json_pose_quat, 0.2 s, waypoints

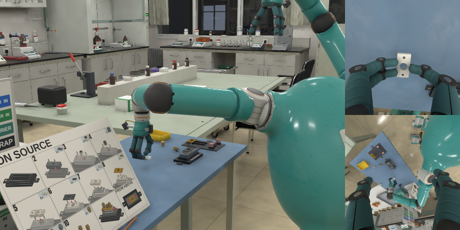R 283 64 507, -3 26 -97, -99 -14 -1, 126, tips 0 -75 146, 12 74 147, -12 74 147. L 361 525 45, 0 1 -100, 69 -72 0, 20, tips 0 21 129, 12 -16 131, -12 -16 130. Base. Camera -1019 911 567, 91 -33 -24, -35 -94 -1
{"right": {"position": [0.283, 0.064, 0.507], "rotation": [0.089, -0.751, 0.648, 0.095], "gripper": 0.126, "thumb": [0.000, -0.075, 0.146], "index": [0.012, 0.074, 0.147], "middle": [-0.012, 0.074, 0.147]}, "left": {"position": [0.361, 0.525, 0.045], "rotation": [0.003, -0.927, -0.374, -0.002], "gripper": 0.020, "thumb": [0.000, 0.021, 0.129], "index": [0.012, -0.016, 0.131], "middle": [-0.012, -0.016, 0.130]}, "base": [0.000, 0.000, 0.000]}

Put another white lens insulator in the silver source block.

{"left": {"position": [0.366, 0.498, 0.051], "rotation": [0.000, -0.963, -0.271, 0.000], "gripper": 0.005, "thumb": [0.000, 0.016, 0.127], "index": [0.012, -0.010, 0.128], "middle": [-0.012, -0.014, 0.129]}}
